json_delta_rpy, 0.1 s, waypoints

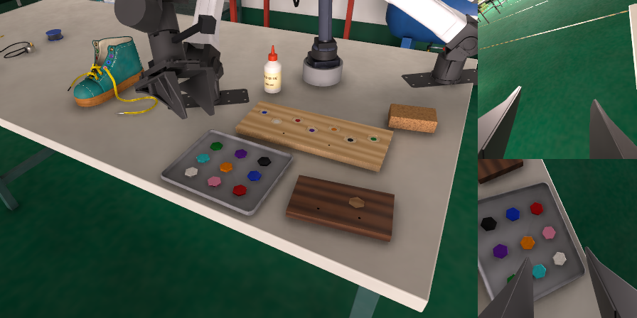R 315 -308 127, 60 12 -79, 60 -72 35, 58. L 268 323 136, 94 -18 -29, -32 -77 -56, 75. Camera 839 -259 448, -77 2 -64, 8 100 -6

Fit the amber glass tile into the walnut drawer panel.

{"right": {"position": {"x": 2.1, "y": 2.5, "z": -2.4}, "rotation": {"roll": 1.6, "pitch": 1.5, "yaw": 1.6}, "grip": 0.60}}
